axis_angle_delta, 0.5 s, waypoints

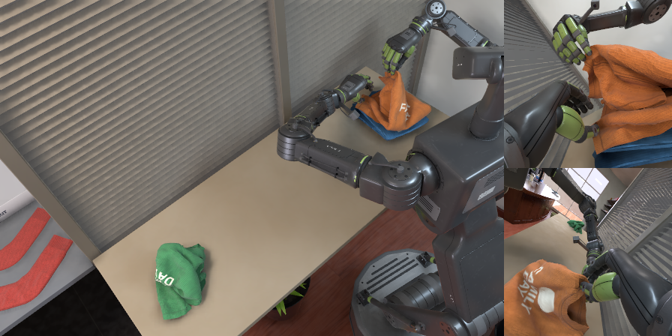R 483 -150 196, -8 40 -91, -7 91 41, 1, tips 16 41 124, 22 57 126, 5 56 125, -12 51 122, -28 52 109. L 529 -82 93, 12 -62 -77, -21 75 -63, 30, tips 14 -20 125, 21 -65 125, 4 -65 125, -13 -66 122, -28 -68 109. Base. Camera -395 748 1290, 57 -22 -79, -49 -87 -12

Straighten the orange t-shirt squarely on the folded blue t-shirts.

right position: 0.0 0.1 0.0; gripper: 0.0; thumb: 0.2 2.7 -1.4; index: -0.2 -1.6 -0.7; middle: 0.0 -0.8 -0.3; ring: 0.0 0.0 0.0; little: 0.0 0.0 0.0
left position: -0.9 10.1 2.1; rotation: 0.98 0.18 0.00 11.8; gripper: 2.3; thumb: 0.0 -0.7 0.0; index: 0.0 0.0 0.0; middle: 0.0 0.0 0.0; ring: 0.0 0.0 0.0; little: 0.0 0.0 0.0
base: 0.0 0.0 0.0
